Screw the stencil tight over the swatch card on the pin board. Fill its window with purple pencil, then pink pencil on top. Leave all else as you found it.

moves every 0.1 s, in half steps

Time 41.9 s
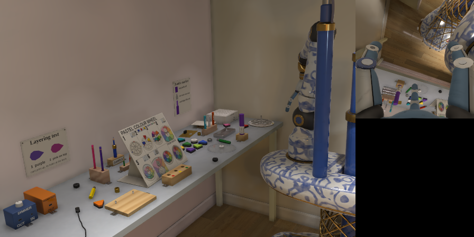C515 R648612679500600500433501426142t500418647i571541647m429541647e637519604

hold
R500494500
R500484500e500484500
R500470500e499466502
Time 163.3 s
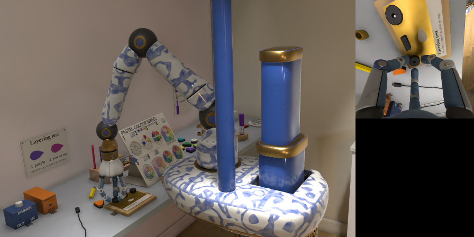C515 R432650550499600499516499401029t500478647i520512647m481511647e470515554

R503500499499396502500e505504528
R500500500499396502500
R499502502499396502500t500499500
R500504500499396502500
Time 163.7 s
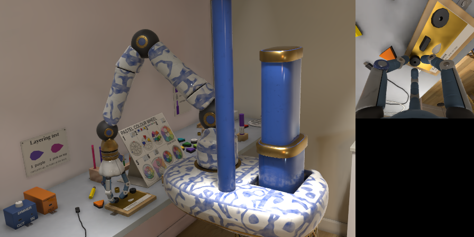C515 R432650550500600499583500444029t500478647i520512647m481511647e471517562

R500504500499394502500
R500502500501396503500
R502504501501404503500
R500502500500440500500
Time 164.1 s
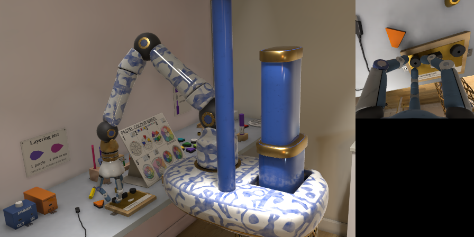C515 R432651550499600499598501519029t500477647i519512646m481511647e472519570

R500500500500480500500
R500500500
hold
R500500500498504499500t500503500i498499500m503499500
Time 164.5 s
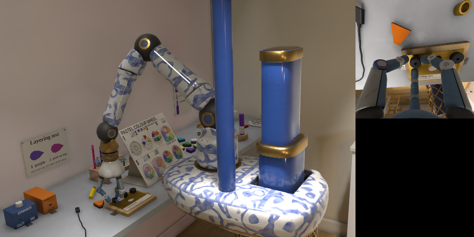C515 R432651550499600499596501528029t500477647i520512646m481511647e472520571

R500500500498516499500t500505500i496498500m505498500
R500500500500534500500t500505500m505497500
R500500500500564500500t500505500i500499500m502498500
R502500501501592498500t500501500i498500500m502498499
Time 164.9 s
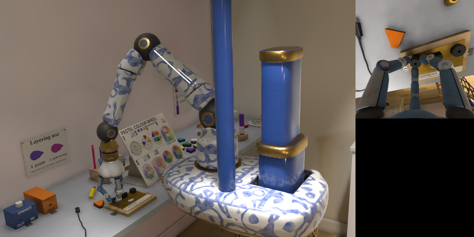C515 R432651550499600499600501500023t500481647i519509647m484510648e472519568

R502500501501602498500t500505498i493498497m507495496
R501500498501604498500t500509495i488496495m513492493
R501500498499604497500t500512494i485493493m515491492
R500500500500604500500
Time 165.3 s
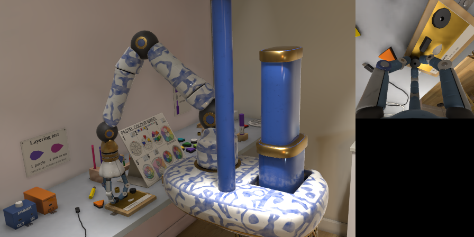C515 R432651550500600499570499428021t500482647i518509646m485508647e471517561

R503500499501604498500m514493493
R501500498499604497500
R501500498499604497500
R501498498501604498500
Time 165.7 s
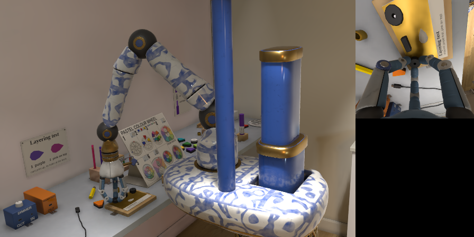C515 R432651550499600498497498400021t500482647i517509646m485508647e470516554

R501498498501604498500
R501500498501604498500
R501500498501604498500e494498460
R501500498498604499500
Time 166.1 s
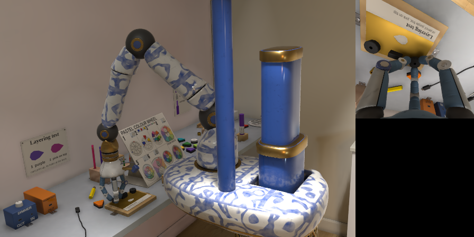C515 R432651550500600499425499433020t500482647i516509646m484508647e468515546

R502500496498604499500
R502498496501602498500
R499498497501604498500
R499500497499604497500
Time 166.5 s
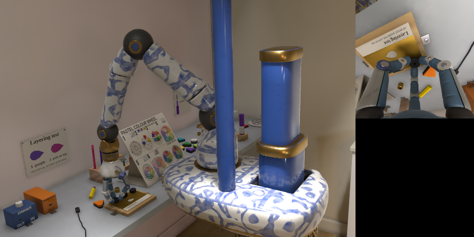C515 R433651550499600499400499508020t500482646i516509646m484508647e468515539

R501500498498604499500i489493494m516494492
R501500498500604500500e496506459
R499500497501604498500
R499500497499602497500
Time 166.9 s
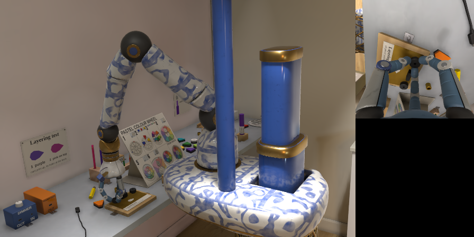C515 R433651550500600499437500577020t500482646i516509646m484509647e467517530

R499500497498602499500
R499500497500604500500
R498500499501604498500
R498500499501604498500
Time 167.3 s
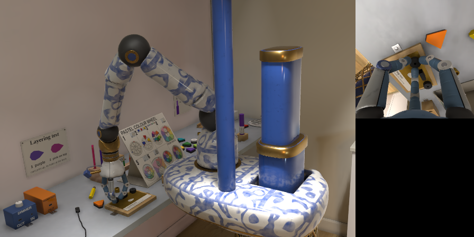C515 R433651550500600499512501599020t500483646i516509646m484510647e466519522

R498500499500604500500
R500498500500604500500e498518460
R500500500500604500500i487492493m515492492
R500500500501602498500
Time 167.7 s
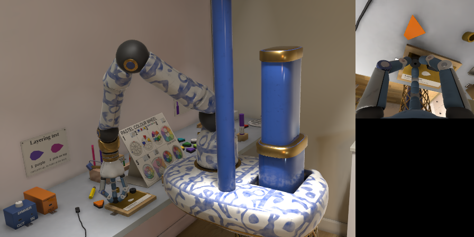C515 R433651550499600499580501561020t500483646i517509646m485510647e466523514

R500500500499604497500
R500500500498604499500
R500498500500604500500e500522465
R500498500501604498500
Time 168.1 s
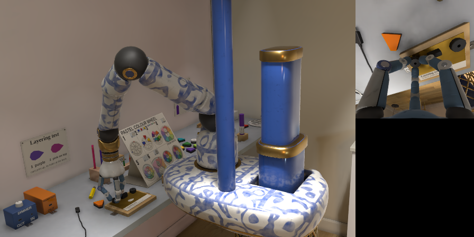C515 R433651550499600499599500485020t500483646i517509646m485510647e465527507

R501500498501604498500
R503500499500598500500
R503500499500560500500m513492493
R501500498498520499500
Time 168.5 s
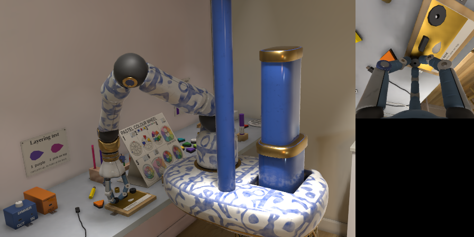C515 R433651550499600499569500428020t500482646i517508646m486509646e465531502

hold
hold
R502498501t500505498i493497497m507496497
R502496501t500501500i499500500m500500501
R503496499500494500500t500499500i501500500m499500500
